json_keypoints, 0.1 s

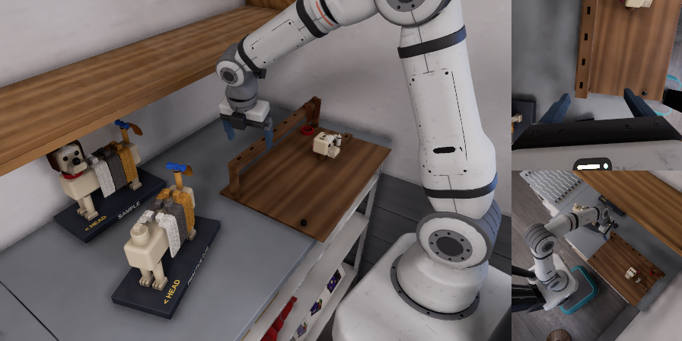R 561 21 207, 12 -24 -96, -93 -36 -2, 96. Base. Camera -21 564 699, 58 -56 -60, -71 -71 -2
{"arm": {"points": [547.1, 50.3, 322.9, 615.2, 42.3, 208.6, 507.2, 0.4, 205.9]}, "base": [0.0, 0.0, 0.000]}

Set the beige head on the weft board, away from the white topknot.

{"arm": {"points": [544.2, -6.9, 309.2, 609.6, -12.8, 193.3, 500.2, -50.8, 191.3]}}
